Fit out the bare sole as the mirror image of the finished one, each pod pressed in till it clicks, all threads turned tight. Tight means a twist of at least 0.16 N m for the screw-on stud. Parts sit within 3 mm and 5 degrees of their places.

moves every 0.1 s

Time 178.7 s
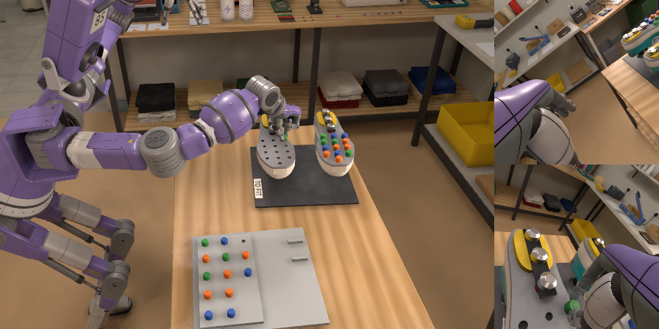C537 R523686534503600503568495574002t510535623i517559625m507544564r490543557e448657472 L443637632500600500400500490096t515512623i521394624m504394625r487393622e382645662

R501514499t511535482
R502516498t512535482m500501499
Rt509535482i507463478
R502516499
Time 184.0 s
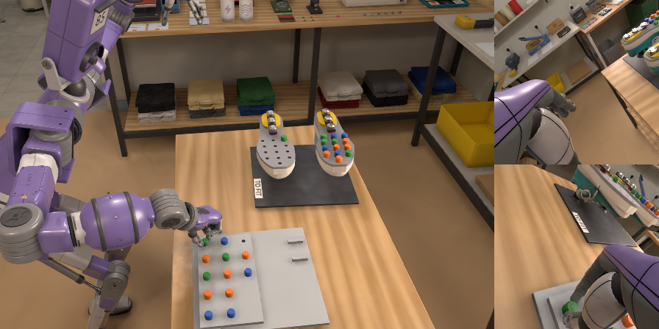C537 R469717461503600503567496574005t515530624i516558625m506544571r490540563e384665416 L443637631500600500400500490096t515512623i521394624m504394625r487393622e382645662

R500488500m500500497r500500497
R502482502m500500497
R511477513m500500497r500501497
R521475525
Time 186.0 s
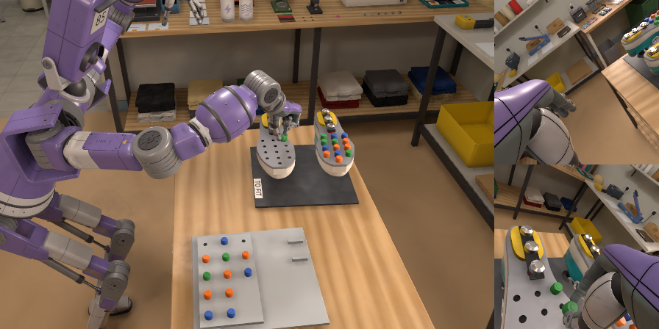C537 R523679525502600502568497574006t515530624i516558625m506544563r490542556e445654467 L443637632500600500400500490096t515512623i521394624m504394625r487393622e382645662

R512507513
hold
hold
R500500499
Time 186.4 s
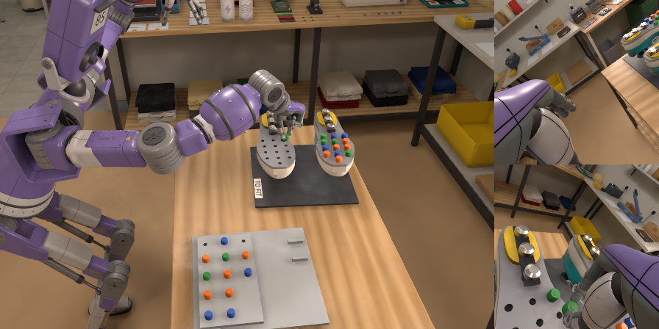C537 R524680526503600502568497573006t515530624i516558625m506544563r490542556e447654472 L443637631500600500400500490096t515512623i521394624m504394625r487393622e382645662

R501501500
R500506500
R500511500501500500500
R500512499
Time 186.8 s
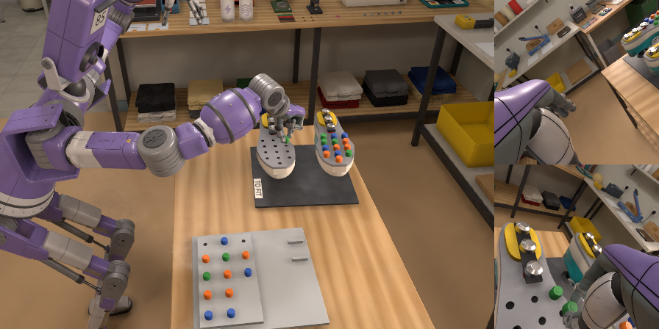C537 R525683526503600503568496573006t515530624i516558625m506544563r490542556e447655471 L443637631500600500400500490096t515512623i521394624m504394625r487393622e382645662

R500510500
R500507500
R500505500
R500503500
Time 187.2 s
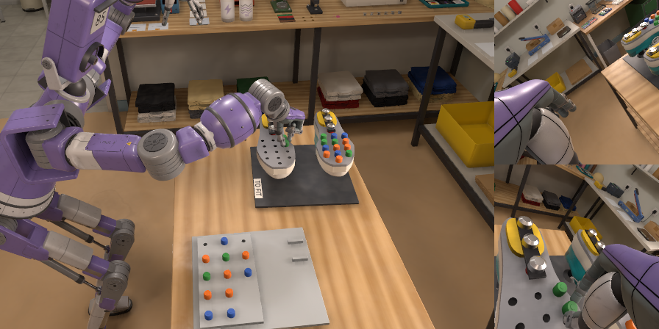C537 R525686527503600503568496573006t515530624i516558625m506544563r490542556e447657470 L443637632500600500400500490096t515512623i521394624m504394625r487393622e382645662

hold
R500501499
Re500495499
hold
hold
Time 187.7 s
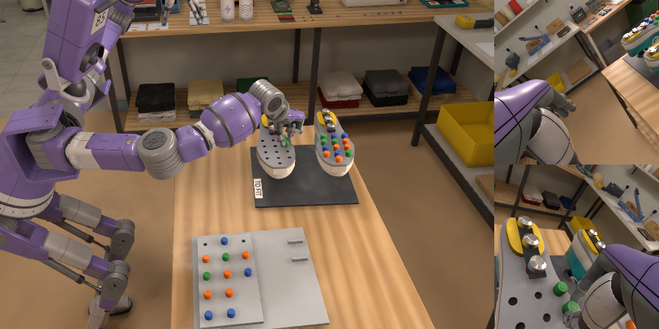C537 R525686527503600503568496573005t515531624i516558625m506544563r490542556e447656470 L443637632500600500400500490096t515512623i521394624m504394625r487393622e382645662

R500503499t502516495i503485494m500501500
R500505499t503528489i505473487m500501501r500500501
R500509500t505538481i508463478
R500514500t505538481m500500499
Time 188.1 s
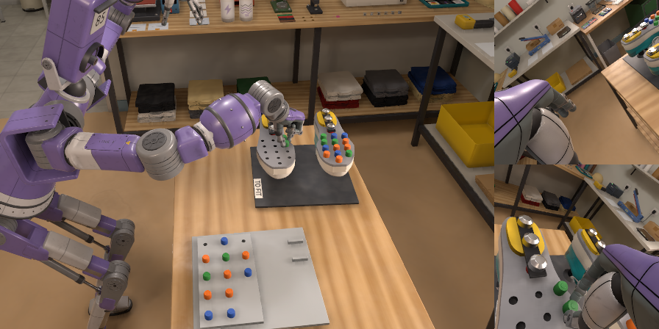C537 R524687527503600503568496573004t515532623i516558625m506545564r490542557e447657469 L443637631500600500400500490096t515512623i521394624m504394625r487393622e382645662

R500518500i508463477r500501499
R501521500499499501500i508462477
hold
R501520499
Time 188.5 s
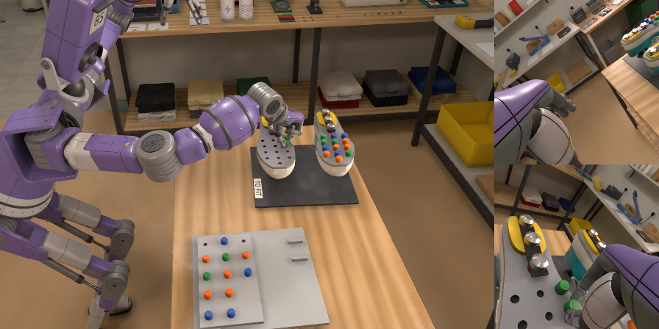C537 R524687527504600504568494573004t515533623i516558625m506545563r490543556e447658469 L442637631500600500400500490096t515512623i521394624m504394625r487393622e382645662

hold
hold
R501510500497500503500t504528488i506470485
R502501500496500504500t501510497i502489496
R502496500497500503500t500499500i500501500
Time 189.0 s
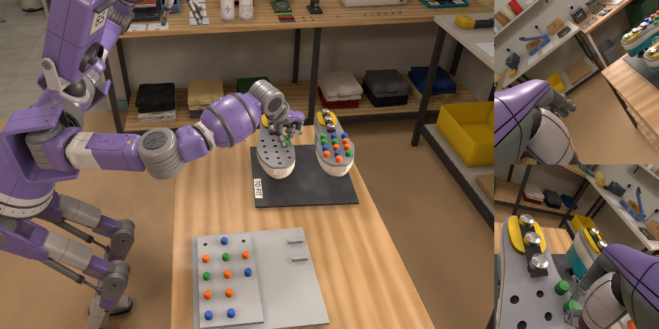C537 R524687527501600501568498574005t515532623i516558625m506545563r490543556e447656471 L443637632500600500400500490096t515512623i521394624m504394625r487393622e382645662

R499491498t500499500
R493484489i499502500
R485481477t500498500i500502500
R477488466t500494500i500507500m500500502r500499502
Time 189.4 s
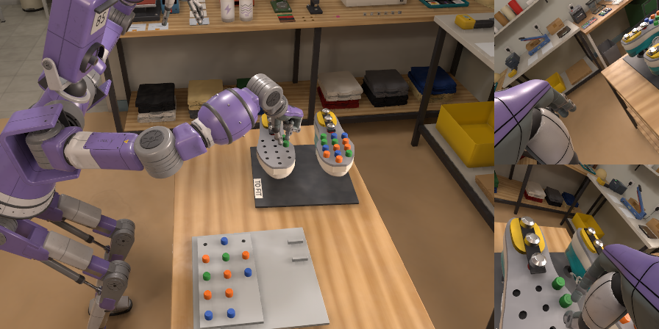C537 R521681521501600500568500573007t515531623i516561625m506545563r490543556e445654467 L443637632500600500400500490096t515512623i521394624m504394625r487393622e382645662

R471496458501500500500t500489501i500511500m500497504r500499505
R469500454t500492501i499510500m500499507r500499505e473506450
R469501453m500500506r500499505e470505454
R471507456m500501506r500499505e470507460
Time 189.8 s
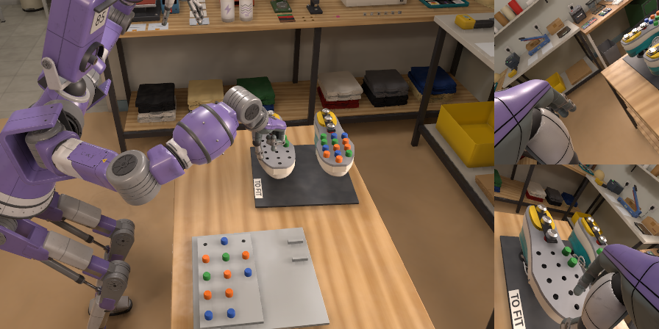C537 R508680502502600501568498573021t515521624i515572625m506543569r490542561e434656445 L443637631500600500400500490096t515512623i521394624m504394625r487393622e382644662

R472515458501500500500m500500505r500499504e467511462
R473525459m500500502r500499503
R475530463m500500501
R476534463m500500501
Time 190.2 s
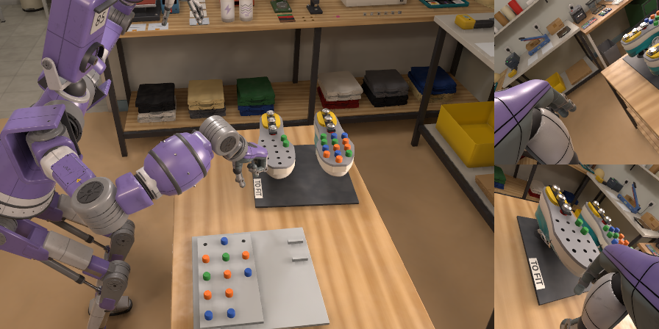C537 R496690484502600502568497573022t515521624i515573625m507543573r490541566e418662430 L443637631500600500400500490096t515512623i521394624m504394625r487393622e382645662

R476534464
R476534464501499500500
R477533465
R481531470
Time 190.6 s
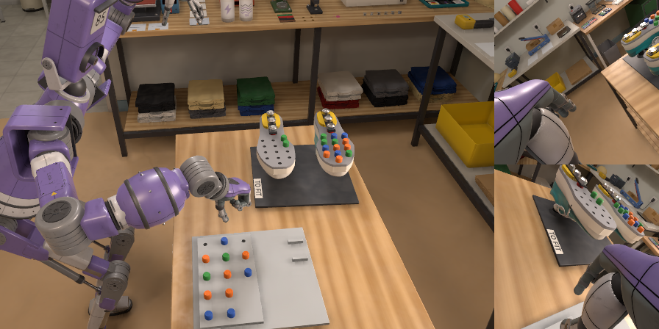C537 R485705469502600502568497574022t515521624i515573625m507543574r490540566e402667421 L443637631500600500400500490096t515512623i521394624m504394625r487393622e382645662

R485527477500500500500
R492517487
hold
R500501500
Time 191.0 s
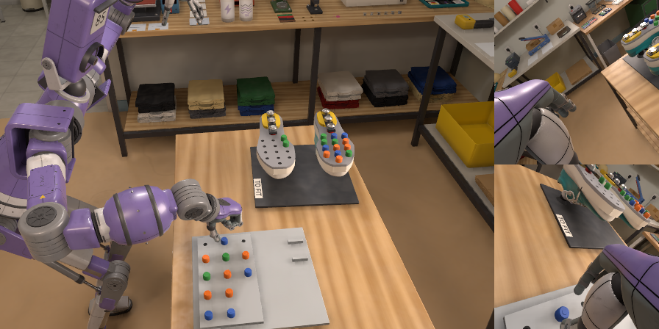C537 R481712462503600503567496574022t515521624i515573625m507543574r490540566e396667419 L443637631500600500400500490096t515512623i521394624m504394625r487393622e382645662

hold
R500501500t500502500i500497500
R500507500t500505500i500495500
R500514500i500494500
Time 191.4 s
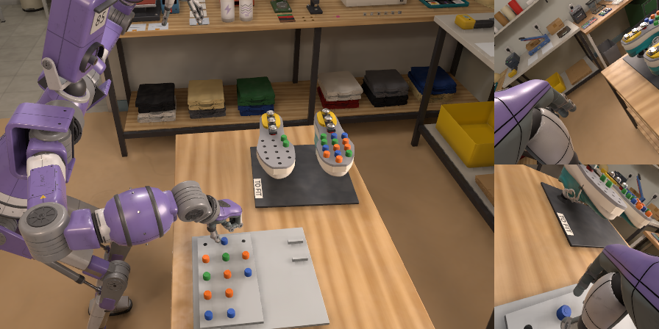C537 R481715462502600502567497574017t515524624i515570626m507543574r490540566e396667419 L443637632500600500400500490096t515512623i521394624m504394625r487393622e382645662

R500514500t500504500i500494500
R500509500t500504500i500494500
R500505500i500494500
Rt500504500i501494500
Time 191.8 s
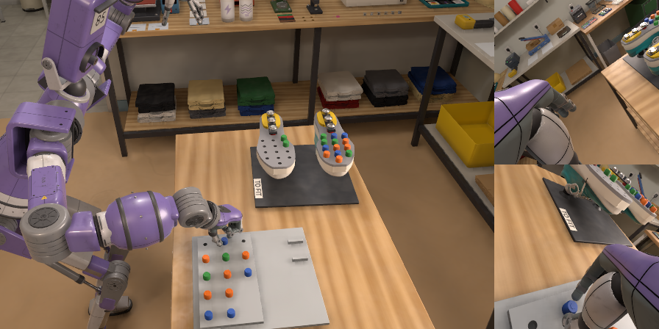C537 R481718462503600502567496574009t515528624i515562626m507543574r490540566e396668419 L443637631500600500400500490096t515512623i521394624m504394625r487393622e382645662

R500501500t500504500i501494500
Rt500504500i501494500
Rt500501500i500497499
Rt501506498i501493497m500500498r500500499
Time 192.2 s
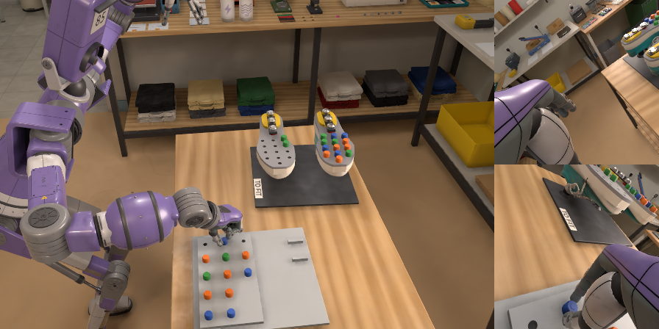C537 R481718462503600502568497574007t515529625i516559626m507543574r490540566e396668419 L443637632500600500400500490096t515512623i521394624m504394625r487393622e382645662

Rt501512496i502489495m500500497r500500497
Rt501513496i502488496m500500497
Rt501513496m500500497r500500497
R500497500m500500497r500500497
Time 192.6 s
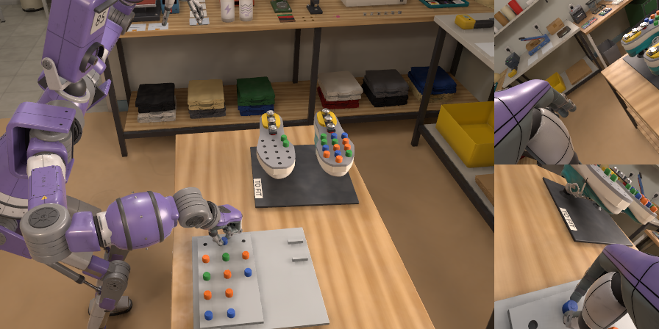C537 R481718462502600502568497574005t515531624i516559625m507544570r490540562e396668419 L443637632500600500400500490096t515512623i521394624m504394625r487393622e382645662

R500493500i502488496m500500497
R500487500m500500497r500500497
R502481502
R510476513m500500497r500501497
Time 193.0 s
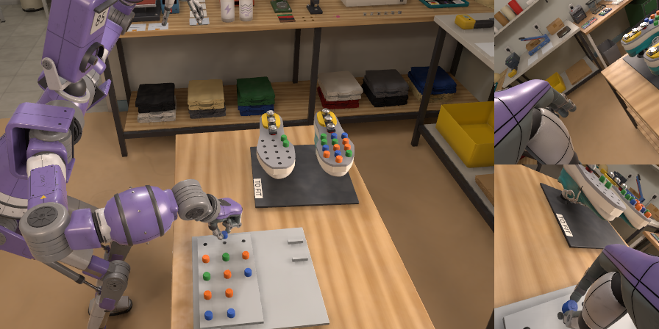C537 R482712463503600502568496574005t515531624i516559626m507544567r490541559e396667419 L443637631500600500400500490096t515512623i521394624m504394625r487393622e382645662

R518474524e525496509
R523471531m500500497r500501498e531495513
R524470532e534493516
R525470532
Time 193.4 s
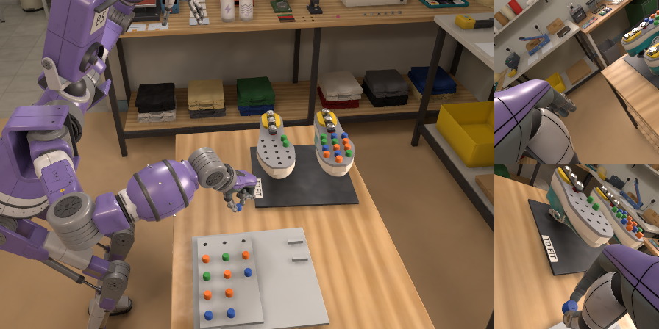C537 R492699476502600502567497574005t515531624i516559626m507544564r490542557e409665424 L443637632500600500400500490096t515512623i521394624m504394625r487393622e382645662

R524470531m500501499r500501499
R524470532
R524470532
R524470532
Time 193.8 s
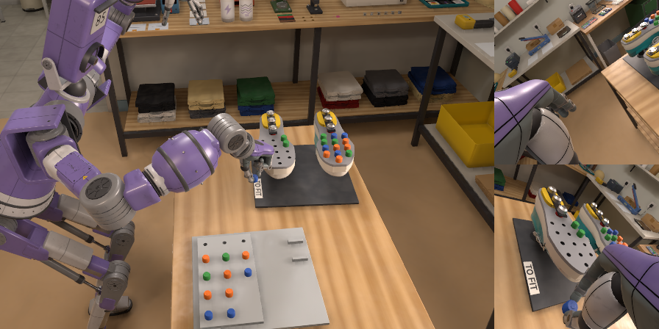C537 R503686490502600502567497574006t515531624i516559626m507545563r490543556e424661434 L443637631500600500400500490096t515512623i521394624m504394625r487393622e382645662

R525472533
R527479536
R529489537
R529496538e524490539
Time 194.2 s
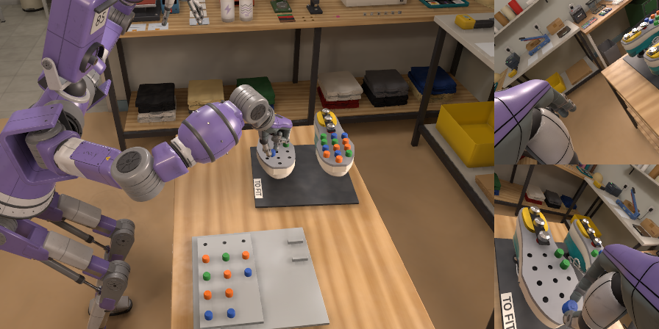C537 R515678506502600502567497574006t515531624i516559626m507545563r490543556e437656450 L443637632500600500400500490096t515512623i521394624m504394625r487393622e382645662

R529500538
R525504533
R519508524
R511506513
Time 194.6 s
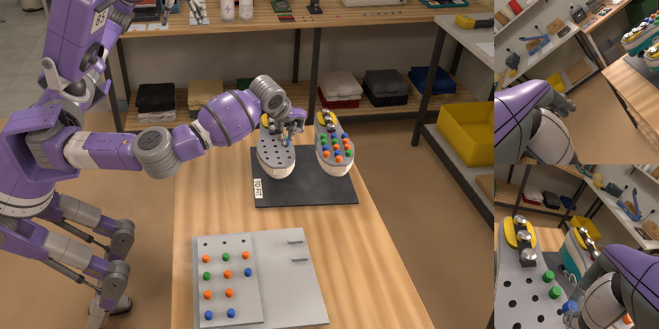C537 R525680519502600502567497574006t515531624i516559626m507545563r490543556e445654467 L443637632500600500400500490096t515512623i521394624m504394625r487393622e382645662

hold
hold
hold
R500507499
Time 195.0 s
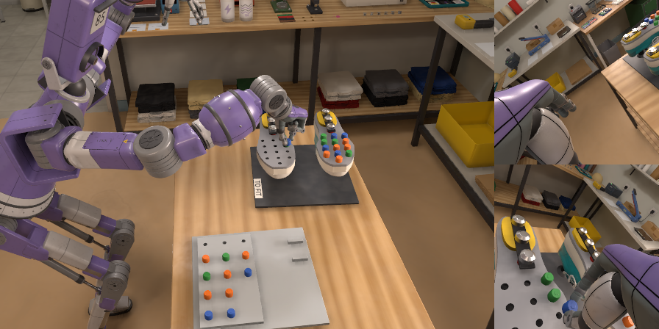C537 R525680519502600502568497574006t515531624i516559626m507545563r490543556e446654468 L443637631500600500400500490096t515512623i521394624m504394625r487393622e382645662

R500513499
R500513499
R499510500
R500507500
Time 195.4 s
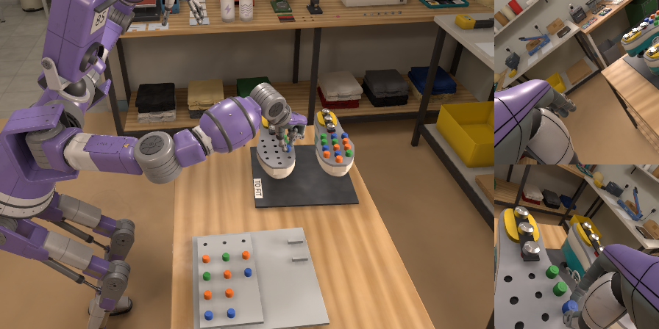C537 R525685519503600502568497574006t515531624i516559626m507545563r490543556e446657467 L443637631500600500400500490096t515512623i521394624m504394625r487393622e382645662

R500505500t502512497
R500504500
hold
hold
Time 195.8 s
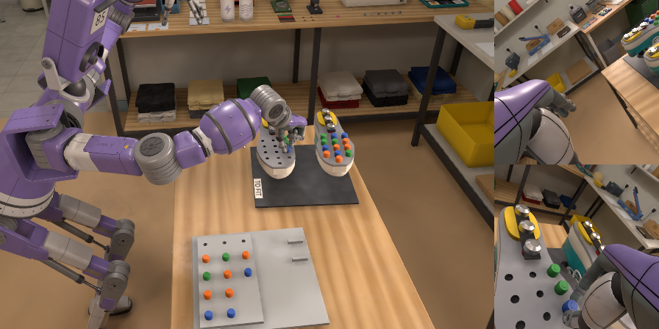C537 R525686519503600502568496574005t516531624i516559626m507545563r490543556e446658466 L443637632500600500400500490096t515512623i521394624m504394625r487393622e382645662

R500503500t502516495i502483494
R500505500t504528488i505472486m500500501r500500501
R500510499t505538481i508463478
R500514499
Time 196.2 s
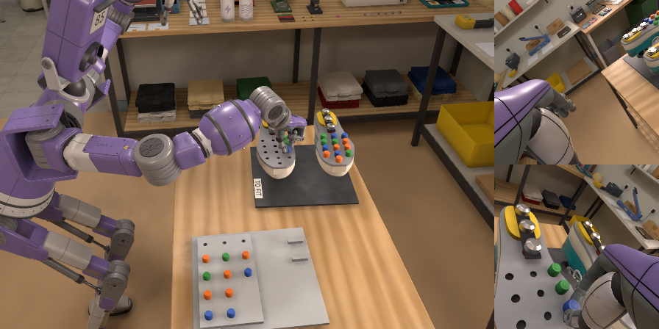C537 R525687519503600503567496574004t516533624i516558625m507545564r490543557e446658466 L443637631500600500400500490096t515512623i521394624m504394625r487393622e382645662

R500518500t505538481i508462477m500500499
R501521500t504537481r500500499
R501521499
R501521499499500502500
hold
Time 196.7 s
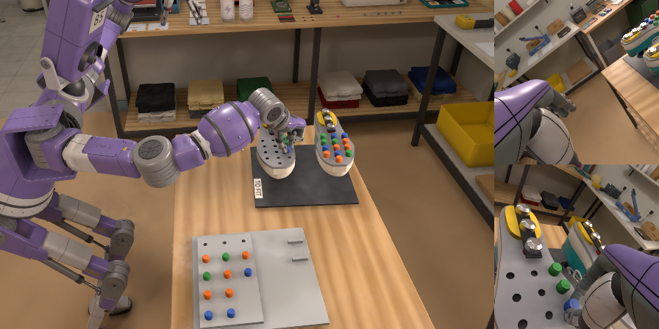C537 R525687519504600504568494573003t516533623i516559625m507545563r490543556e445659465 L442637631500600500400500490096t515512623i521394624m504394625r487393622e382645662

hold
R501510500497500503500t502520493i504478491
R501501500496500504500t500500501i500499500
R501496500497500503500t500499500i500501500e503490509
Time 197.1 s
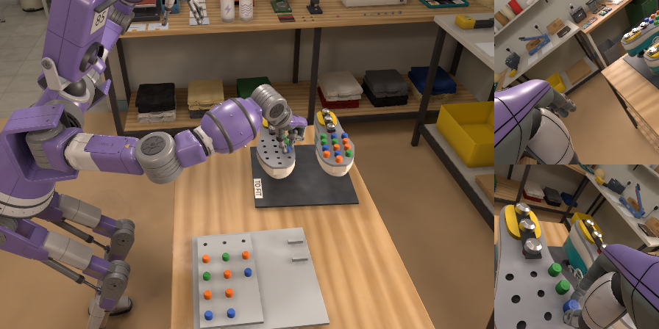C537 R525687519501600501568499574006t515531624i516559626m507545563r490543556e446658468 L443637632500600500400500490096t515512623i521394624m504394625r487393622e382645662

R500491498t500500499i500502500e499491503
R495484488t500500499i500502500e495491491
R490481477t500498500i500502500
R485488464501500500500t500492501i500509500m500500503r500499504
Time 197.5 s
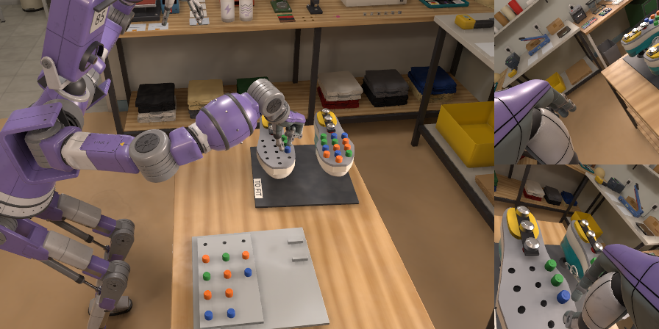C537 R522680512501600500568500573008t516530623i516563626m507545563r490543556e444654464 L443637632500600500400500490096t515512623i521394624m504394625r487393622e382644663

R481497455t500490501i500511500m500499504r500498506
R479502451m499499508r500497507
R479506452500500500500i499504500m499499507r500499505
R481515454m500500506r500500504
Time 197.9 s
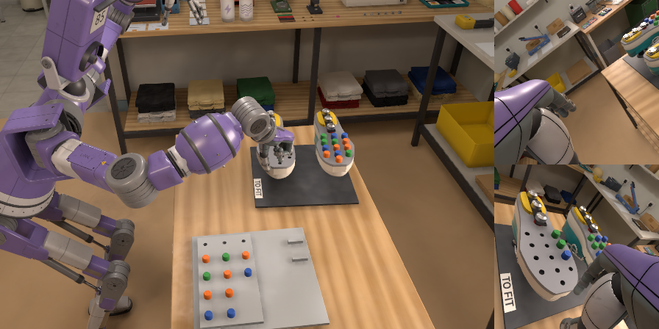C537 R513682491501600501568499573022t515521624i515573626m506543571r490540564e435657447 L443637632500600500400500490096t515512623i521394624m504394625r487393622e382644663

R482525456501500500500m500500502e473511466
R483528459m500500502e472512470
R483528459r500500501
R483529459
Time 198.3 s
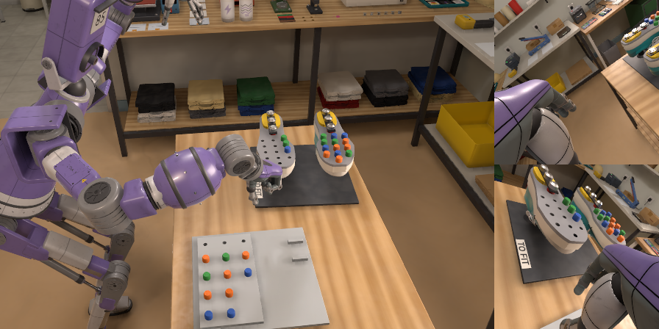C537 R505695473502600502568498573022t515521624i515573626m506543574r490540566e423663433 L443637631500600500400500490096t515512623i521394624m504394625r487393622e382645662

R483529460500500500500
R482529459
R483529460501500499500
R486527467
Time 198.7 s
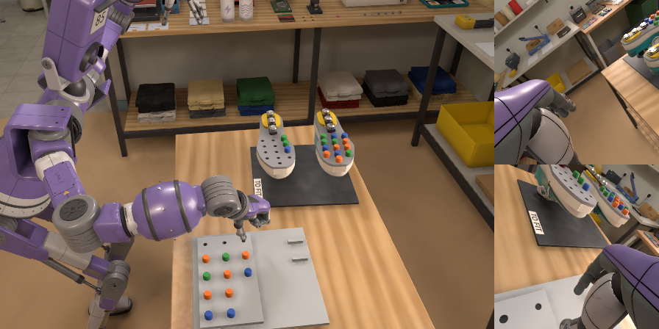C537 R497707455503600503568496573022t515521624i515573626m506543574r490540566e411668425 L443637631500600500400500490096t515512623i521394624m504394625r487393622e382645662

R489524474
R494514486
hold
hold
hold
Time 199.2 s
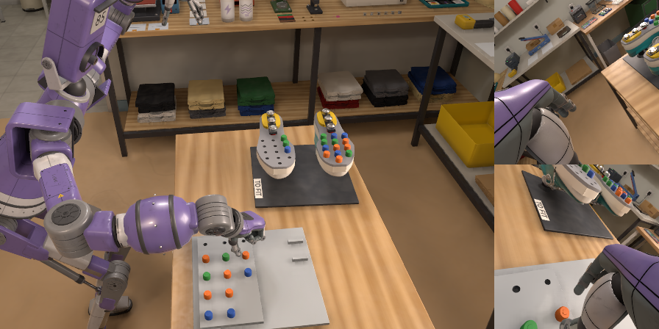C537 R495712450503600503568496573022t515521624i515573626m506543574r490540566e406669423 L443637632500600500400500490096t515512623i521394624m504394625r487393622e382645662

R500509500t499502500i500496500
R500516500t499505500i500494500
R500514501i500494500
R500508501t500504500i500493499
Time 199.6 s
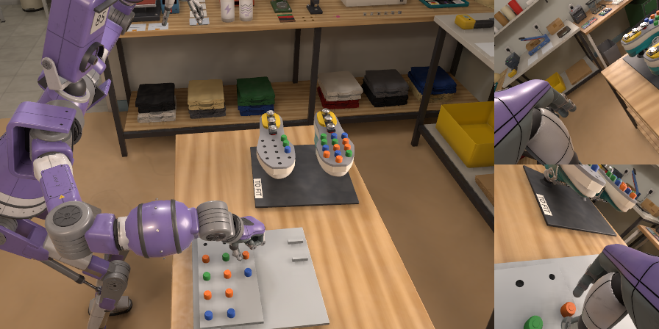C537 R495717450502600503568496573016t515525624i515568626m506543574r490540566e406671423 L443637631500600500400500490096t515512623i521394624m504394625r487393622e382645662

R500504500t500504500i500493499
Ri500494500
R500501500t500504500
Rt500504500i500496500
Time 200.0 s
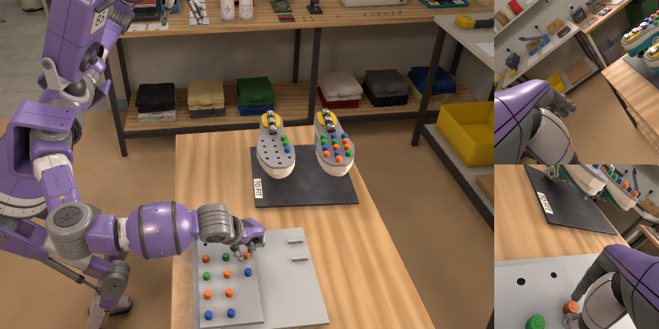C537 R495718450503600503568496573009t515528624i515561626m506543574r490540566e406671423 L443637631500600500400500490096t515512623i521394624m504394625r487393622e382645662

Rt501504500i501494500
Rt501500500i500498500
Rt501505499i501494498m500501499r500500499
Rt501511497i502490496m500500497r500500497
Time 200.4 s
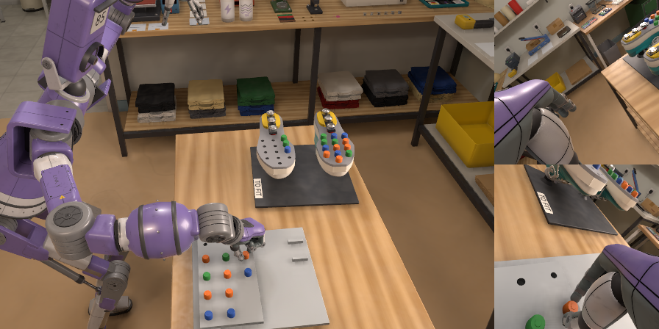C537 R495718450503600503568496573007t515529625i516559626m506543574r490540566e406671423 L443637632500600500400500490096t515512623i521394624m504394625r487393622e382645662

R500500500t501514496i502488496
R500497500i502489496m500500497r500500497
R500493500t501514496i502488496m500500497r500500497
R500487500m500500497
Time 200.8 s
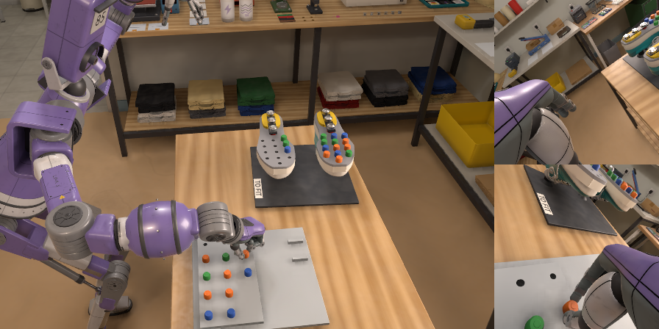C537 R495717450503600503568496573005t515531624i516558625m506544570r490540562e406671423 L443637631500600500400500490096t515512623i521394624m504394625r487393622e382645662

R501482502m500500497r500500497e502492500
R508477516
R516474532m500500497r500501497
R520472540
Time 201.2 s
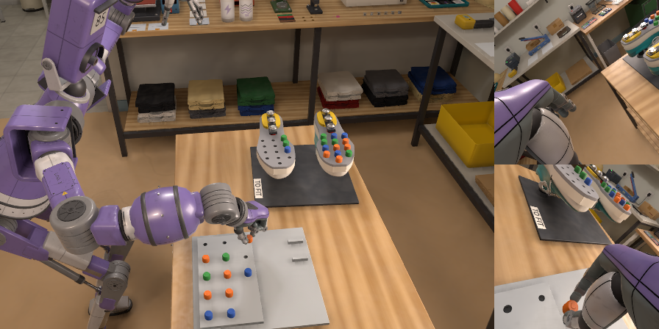C537 R499707457503600503568496573005t515531624i516558626m506544567r490541559e411668425 L443637631500600500400500490096t515512623i521394624m504394625r487393622e382645662

R520471541m500500497r500501498
R520470542500499500500
R521470543
R521471542m500501499r500501499
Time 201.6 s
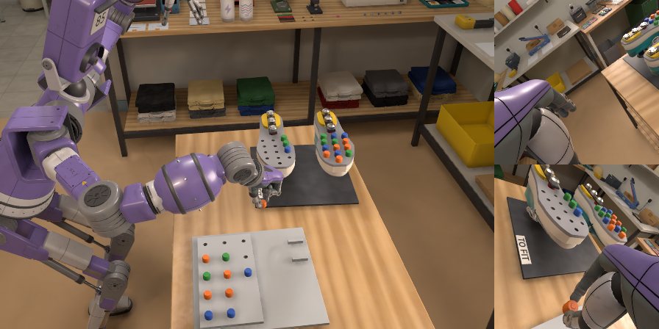C537 R508694476502600503567497574005t515531624i516558626m506544564r490542557e424664434 L443637631500600500400500490096t515512623i521394624m504394625r487393622e382645662

R520472541e527482528
R520471541
R520472542
R521480544
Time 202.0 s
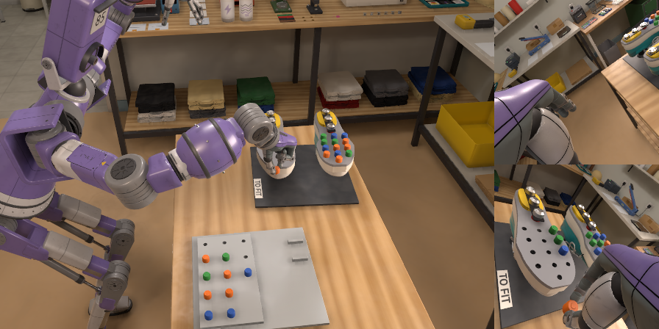C537 R517682494502600502567497574006t515531624i516558626m506545563r490543556e436657448 L443637631500600500400500490096t515512623i521394624m504394625r487393622e382645662

R522487545
R520498540
R515506531
R508506517
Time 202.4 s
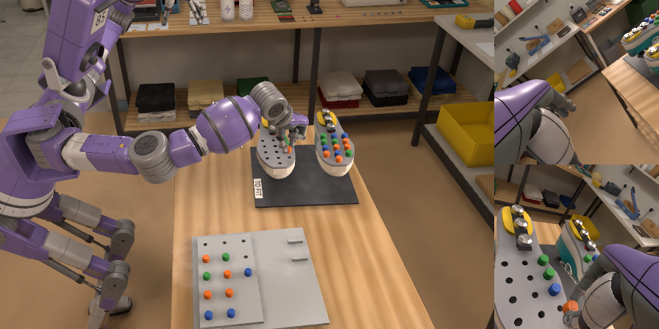C537 R525680511502600502567497574006t515531624i516558626m506545563r490543556e445654465 L443637632500600500400500490096t515512623i521394624m504394625r487393622e382645662

R503502505
hold
hold
R500507499
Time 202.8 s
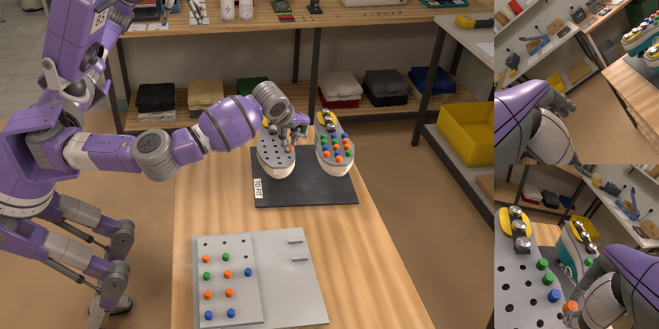C537 R526681512503600502567496574006t515531624i516558626m506545563r490543556e445655466 L443637631500600500400500490096t515512623i521394624m504394625r487393622e382645662

R500512499
R499512499
R499509500
R500507500
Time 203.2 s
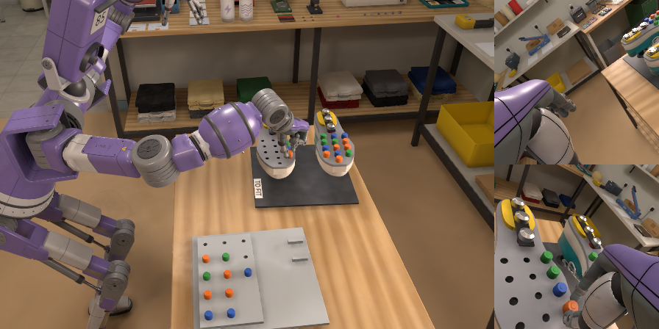C537 R526686512503600502567496574006t515531624i516558626m506545563r490543556e445657464 L443637631500600500400500490096t515512623i521394624m504394625r487393622e382645662

R500506500
hold
R500501500
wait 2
R500503500t503523492i503478490m500500501r500500501
